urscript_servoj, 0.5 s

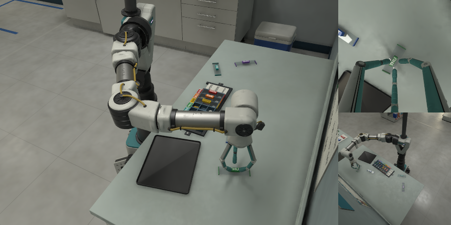R joints 92 75 -82 78 -92 94 -96, 531 -524 892, 0 0 -100, 14 -99 0, 30, tips 0 -22 199, 18 10 199, -18 11 200. Torso joints 282. Base. Camera 502 -1172 1744, -22 70 -68, 97 24 -7
servoj([1.5976, 1.3174, -1.4338, 1.3636, -1.6127, 1.6382, -1.6679])
rq_move(212)
set_thumb([0.000, -0.022, 0.199])
set_index([0.018, 0.010, 0.199])
set_middle([-0.018, 0.011, 0.200])
set_torso([0.282])
set_base([0.000, 0.000, 0.0000])

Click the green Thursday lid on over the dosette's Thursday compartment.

servoj([1.5768, 1.3209, -1.4638, 1.3669, -1.6063, 1.5865, -1.6665])
rq_move(219)
set_thumb([0.000, -0.019, 0.199])
set_index([0.017, 0.009, 0.199])
set_middle([-0.016, 0.009, 0.200])
set_base([0.000, 0.000, -0.0001])
